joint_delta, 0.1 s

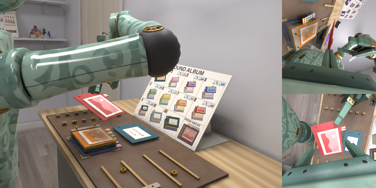R joints 117 30 -84 109 -94 97 -62, 428 -31 219, -12 32 -94, 92 39 1, 99. L joints 64 42 -49 103 -72 86 13, 439 63 175, -38 -89 -24, 14 -31 94, 1. Torso joints 219. Camera 111 -741 401, 53 81 -25, 84 -54 5

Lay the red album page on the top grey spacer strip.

R482494492505489483513496 L499500500500500499499499
